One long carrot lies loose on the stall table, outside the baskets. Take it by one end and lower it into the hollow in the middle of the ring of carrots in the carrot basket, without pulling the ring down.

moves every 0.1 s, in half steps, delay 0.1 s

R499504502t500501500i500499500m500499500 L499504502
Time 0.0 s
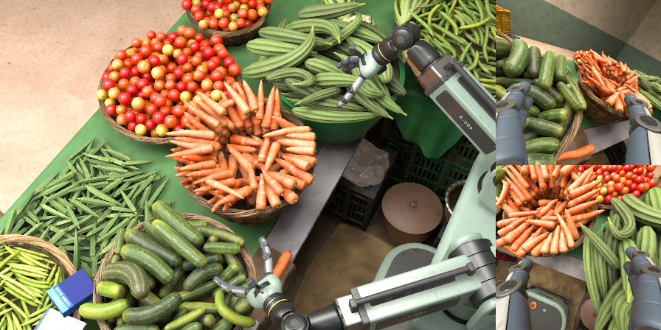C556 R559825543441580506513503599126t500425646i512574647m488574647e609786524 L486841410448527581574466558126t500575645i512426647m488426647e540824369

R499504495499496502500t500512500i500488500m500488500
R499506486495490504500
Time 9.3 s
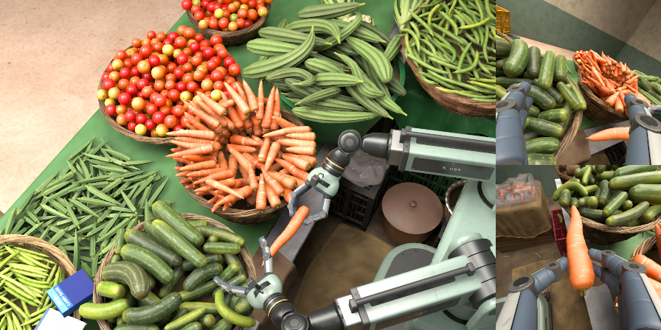C556 R526855453446562444426497567024t500479645i512520647m488520646e581820483 L486841410448527581574466558126t500575645i512426647m488426647e540824369

R472412597502544497500
R471428599503548499500
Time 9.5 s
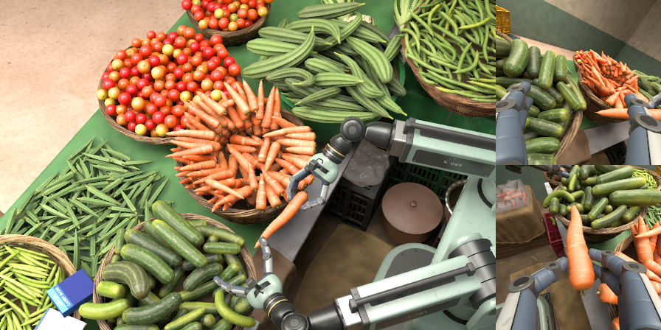C556 R524847461441563450434498575024t500479645i512520647m488520646e582813486 L486841410448527581574466558126t500575645i512426647m488426647e540824369

R472444594504550500500
R475456592506552501500
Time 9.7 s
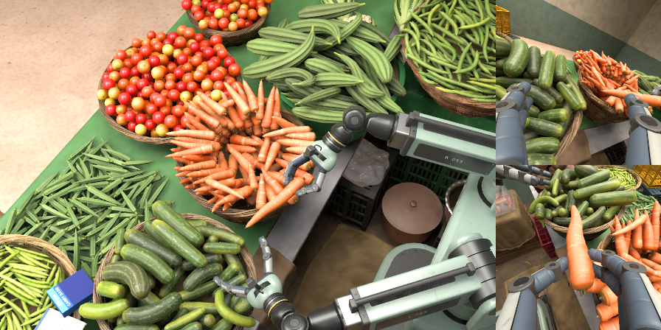C556 R521841468436564458444497583024t500479645i512520647m488520646e582807488 L486841410448527581574466558126t500575645i512426647m488426647e540824369

R478466587508552502500
R480472580508552502500
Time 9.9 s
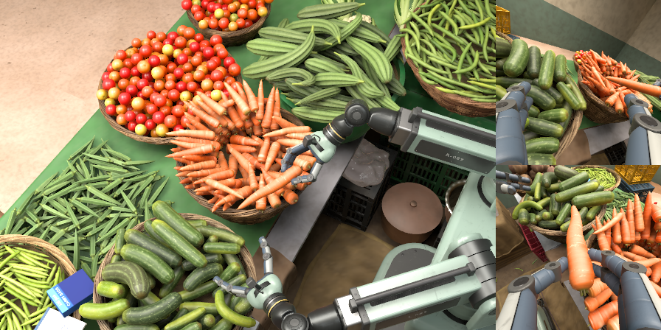C556 R519837476431565469456496590024t500479645i512520647m488520646e583804489 L486841410448527581574466558126t500575645i512426647m488426647e540824369

R482482575509550500500
R482490572508550498500
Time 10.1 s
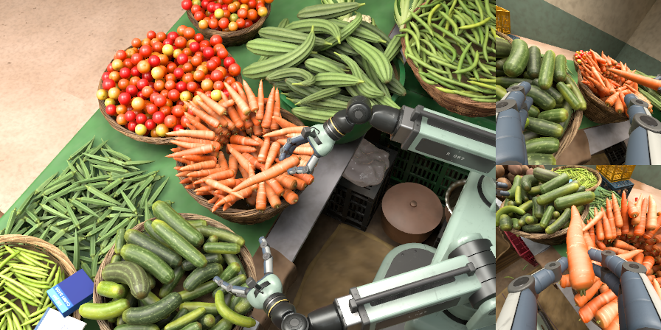C556 R518835482427565480468494595024t500479645i512520647m488520646e584802489 L486841410448527581574466558126t500575645i512426647m488426647e540824369

R483500571509550496500
R482508568508550493500
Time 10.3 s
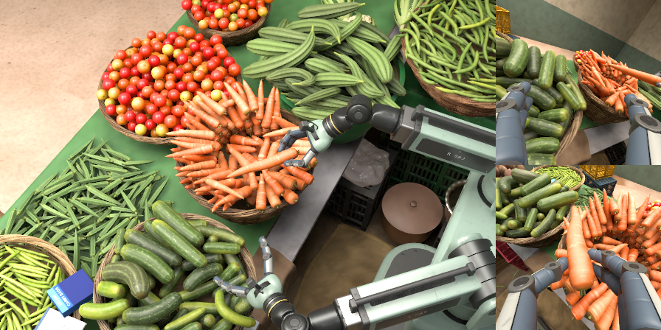C556 R516834488425566491481492598024t500479645i512520647m488520646e584800488 L486841410448527581574466558126t500575645i512426647m488426647e540824369

R481518565509550492500
R478528563509550489500
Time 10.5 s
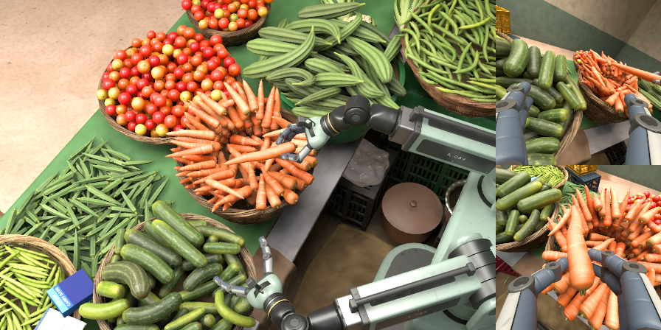C556 R515835494426568503494490599024t500479645i512520647m488520646e582800487 L486841410448527581574466558126t500575645i512426647m488426647e540824369

R476536562508550486500
R474542561506548485500
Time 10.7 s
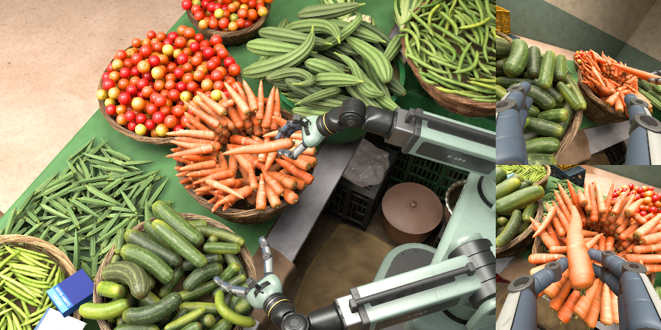C556 R514837499430570514507487599024t500479645i512520647m488520646e579800486 L486841410448527581574466558126t500575645i512426647m488426647e540824369

R474548559507548483500
R473550556505546482500
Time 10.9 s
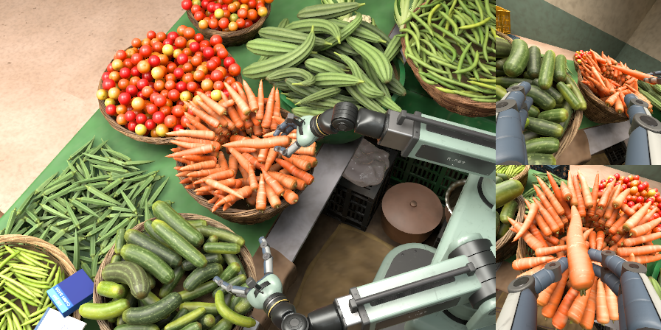C556 R512840504435572524519485597024t500479645i512520647m488520646e575801485 L486841410448527581574466558126t500575645i512426647m488426647e540824369

R473550551505542482500
R475544543504536484500
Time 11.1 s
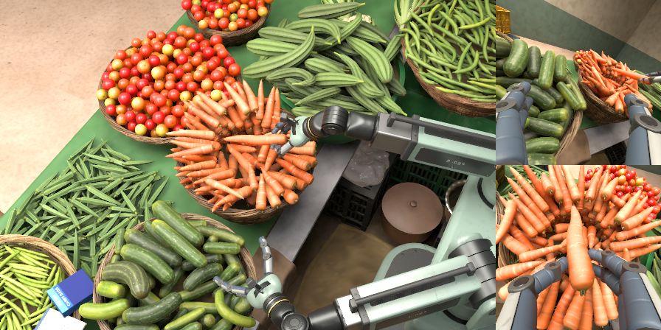C556 R510844508442575533531482594024t500479645i512520647m488520646e569803484 L486841410448527581574466558126t500575645i512426647m488426647e540824369

R478538534503528486500
R484532528501520489500
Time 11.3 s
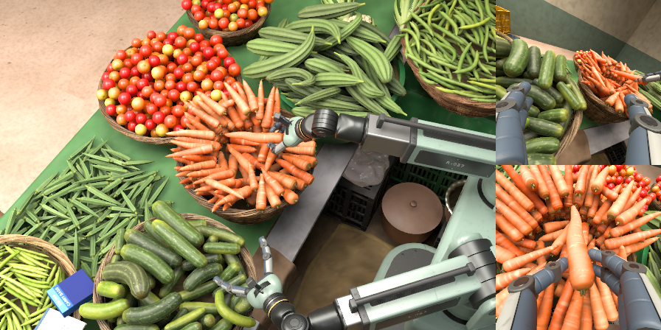C556 R508847512449577539539480590024t500479645i512520647m488520646e563804484 L486841410448527581574466558126t500575645i512426647m488426647e540824369

R490520517501512494500
R494512510
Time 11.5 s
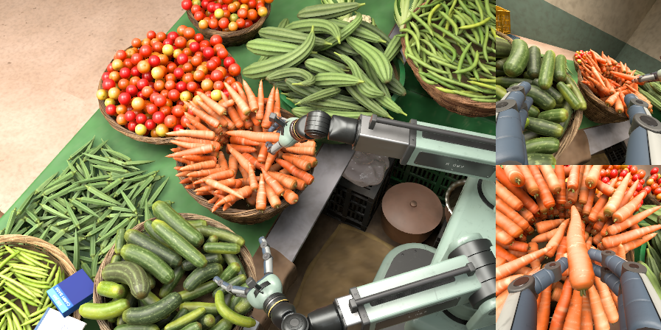C556 R507849514454578542543478588024t500479645i512520647m488520646e558806485 L486841410448527581574466558126t500575645i512426647m488426647e540824369

hold
hold
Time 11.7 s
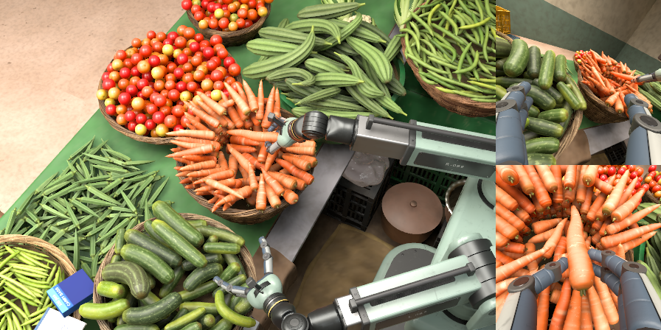C556 R507850514455578543544478587024t500479645i512520647m488520646e557806485 L486841410448527581574466558126t500575645i512426647m488426647e540824369

hold
R497522501
R495542501
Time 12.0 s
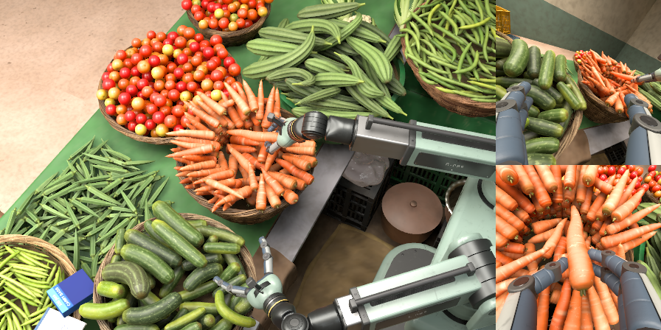C556 R507850514455578543544478587024t500479645i512520647m488520646e557806485 L486841410448527581574466558126t500575645i512426647m488426647e540824369

R494554503
R494556503
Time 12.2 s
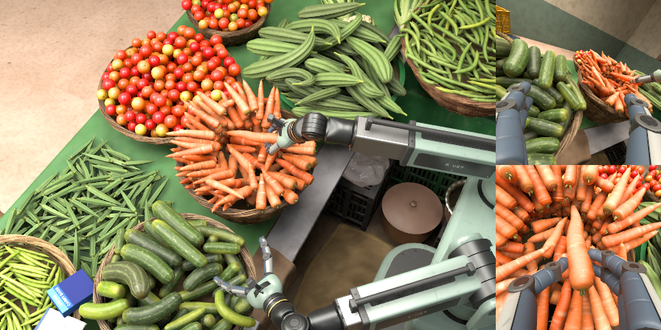C556 R506852514455578543544478587024t500479645i512520647m488520646e556808485 L486841410448527581574466558126t500575645i512426647m488426647e540824369

R496550502498498499500
R497542501
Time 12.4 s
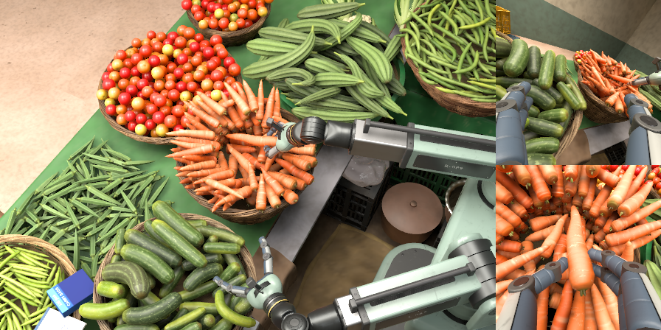C556 R506857514455578543544477587024t500479645i512520647m488520646e556812485 L486841410448527581574466558126t500575645i512426647m488426647e540824369

R497534501
R497524501500500500500
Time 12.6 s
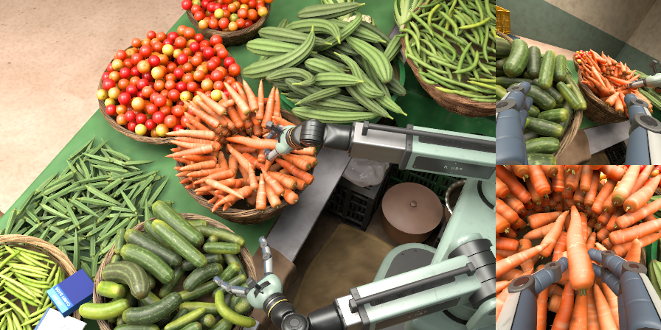C556 R506860515455579543544478587024t500479645i512520647m488520646e556814485 L486841410448527581574466558126t500575645i512426647m488426647e540824369

R499516502
hold
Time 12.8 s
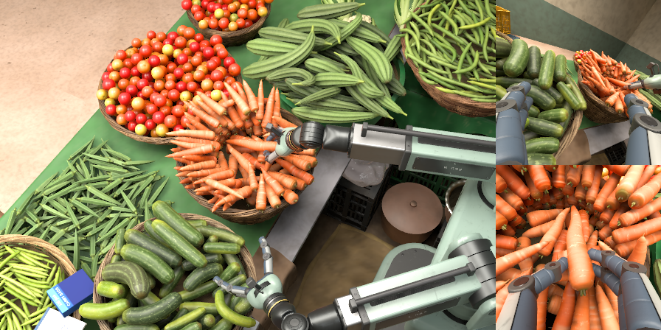C556 R506862514455579542543478587024t500479645i512520647m488520646e556816485 L486841410448527581574466558126t500575645i512426647m488426647e540824369

hold
hold
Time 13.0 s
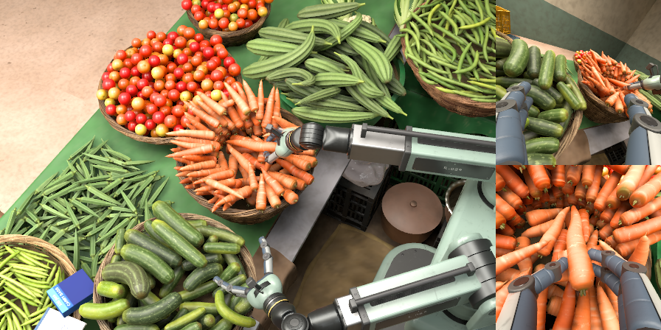C556 R506863514455579543544478587024t500479645i512520647m488520646e556817485 L486841410448527581574466558126t500575645i512426647m488426647e540824369

hold
Rt500512496i500490497m500490497
Rt500501500i500499500m500499500
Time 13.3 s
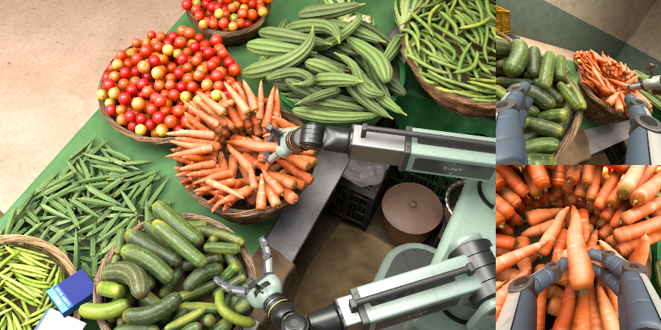C556 R506863514455579543544478587024t500479645i512520647m488520646e556817485 L486841410448527581574466558126t500575645i512426647m488426647e540824369

Rt500498500i500502500m500502500
Rt500496500i500504500m500504500
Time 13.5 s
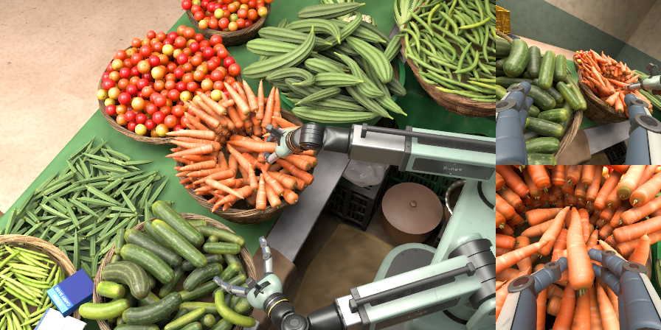C556 R506863514455579543544478587026t500478646i512521647m488521647e556817485 L486841410448527581574466558126t500575645i512426647m488426647e540824369

Rt500491500i500510500m500510500
Rt500490500m500510500
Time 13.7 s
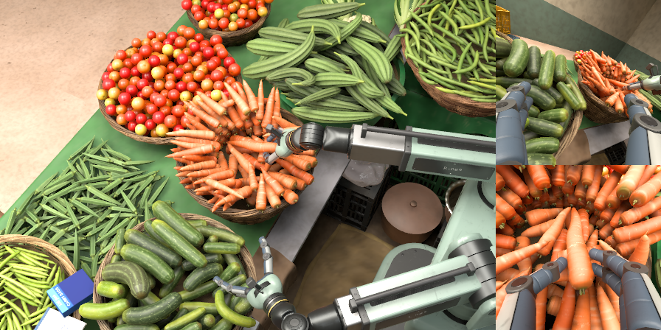C556 R506863514455578543544478587031t500475646i512524647m488523647e556817485 L486841410448527581574466558126t500575645i512426647m488426647e540824369

Rt500494500m500507500
Ri500502500m500502500
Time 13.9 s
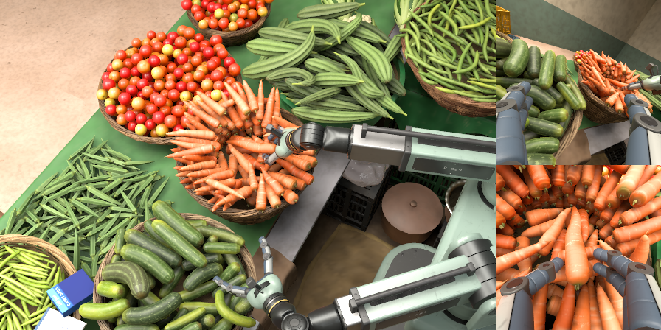C556 R506863514455578543544478587044t500468646i512530647m488530647e556817485 L486841410448527581574466558126t500575645i512426647m488426647e540824369

hold
hold
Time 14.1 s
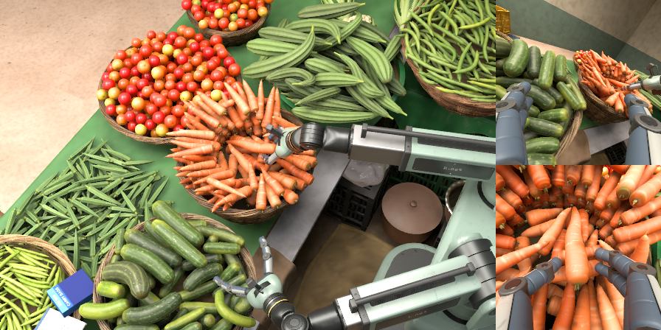C556 R506863514455578543544478587046t500468646i512531647m488531647e556817485 L486841410448527581574466558126t500575645i512426647m488426647e540824369

R499496502
R499484502
R500462500
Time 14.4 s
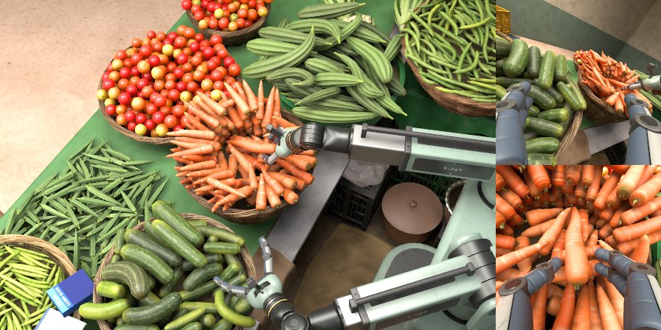C556 R506863514455578543544478587046t500468646i512531647m488531647e556817485 L486841410448527581574466558126t500575645i512426647m488426647e540824369

R503442499502500501500
R507418495502500504500
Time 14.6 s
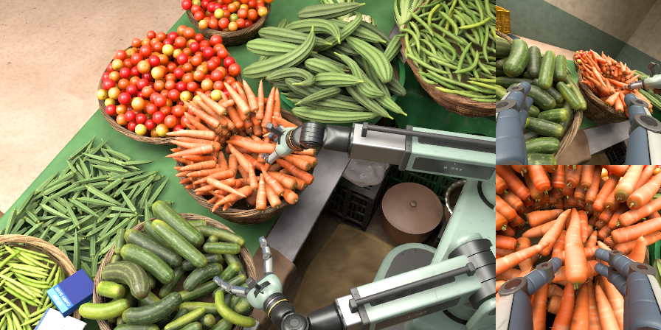C556 R506861514455579543544478587046t500468646i512531647m488531647e556815485 L486841410448527581574466558126t500575645i512426647m488426647e540824369

R517398491506500506500
R524386486508500509500
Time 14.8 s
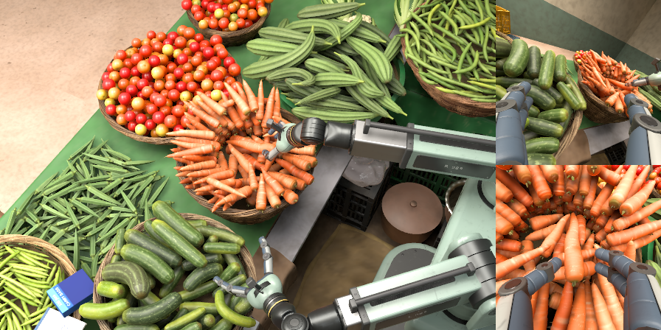C556 R506855514455578543544477587046t500468646i512531647m488531647e556810485 L486841410448527581574466558126t500575645i512426647m488426647e540824369

R533384482510500510500
R537396480512500511500
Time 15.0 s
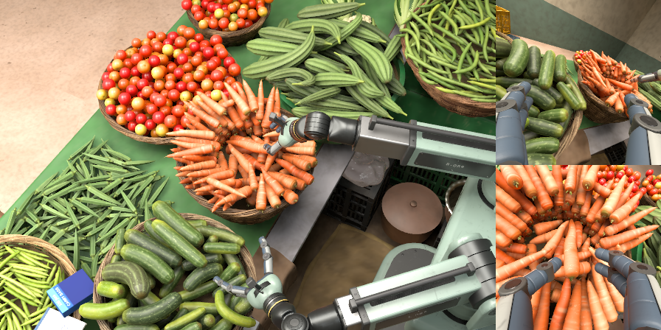C556 R508846513453576544544477587046t500468646i512531647m488531647e559804483 L486841410448527581574466558126t500575645i512426647m488426647e540824369

R536412481512500511500
R529436485508500509500
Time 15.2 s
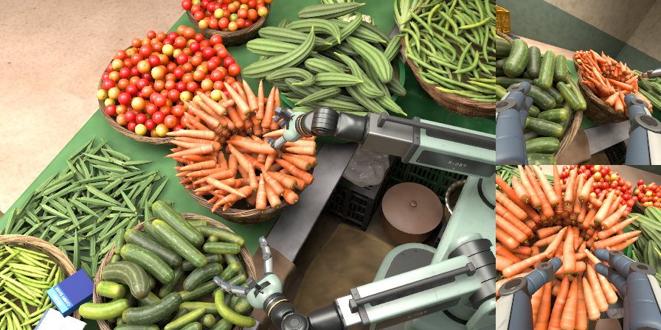C556 R511837512451573547545476586046t500468646i512531647m488531647e563798481 L486841410448527581574466558126t500575645i512426647m488426647e540824369

hold
hold
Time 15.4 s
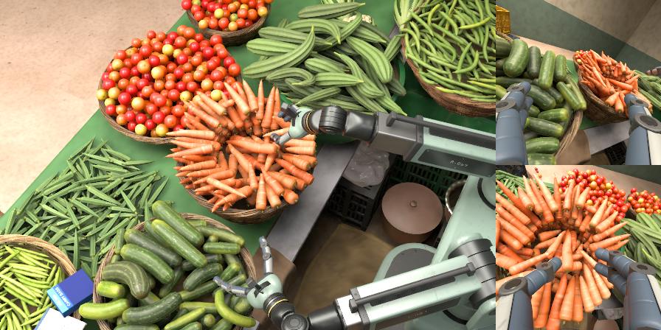C556 R513830510448570549545474585046t500468646i512531647m488531647e567794478 L486841410448527581574466558126t500575645i512426647m488426647e540824369

R500498500
hold
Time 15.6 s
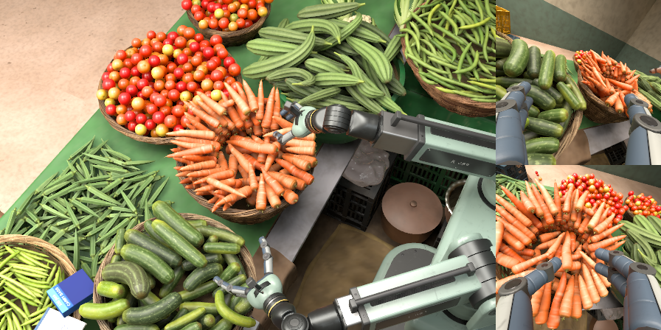C556 R514828510448570549546474585046t500468646i512531647m488531647e568793478 L486841410448527581574466558126t500575645i512426647m488426647e540824369

hold
hold
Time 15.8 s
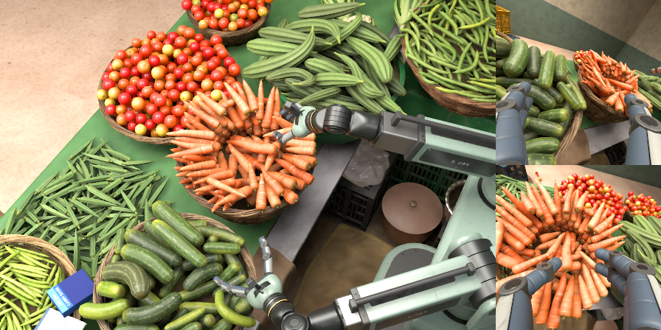C556 R514828509448569549546474585046t500468646i512531647m488531647e568793478 L486841410448527581574466558126t500575645i512426647m488426647e540824369

hold
hold
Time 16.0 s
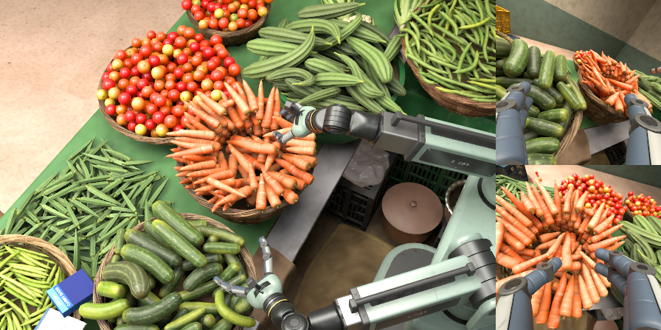C556 R514828509448569549546474585046t500468646i512531647m488531647e568793478 L486841410448527581574466558126t500575645i512426647m488426647e540824369

hold
hold
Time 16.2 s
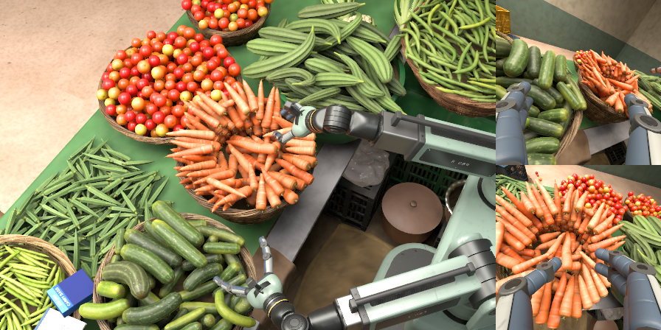C556 R514828509448569549546474585046t500468646i512531647m488531647e568793478 L486841410448527581574466558126t500575645i512426647m488426647e540824369

hold
hold
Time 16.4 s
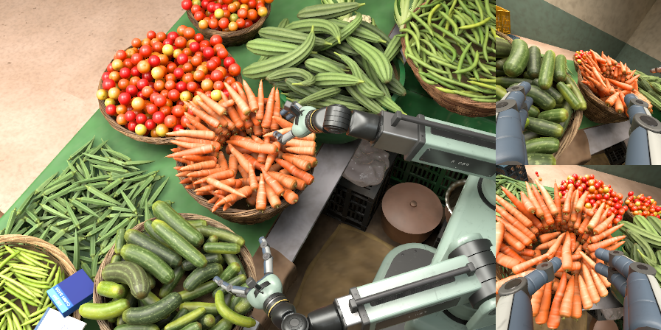C556 R514828509448569549546474585046t500468646i512531647m488531647e568793478 L486841410448527581574466558126t500575645i512426647m488426647e540824369

done
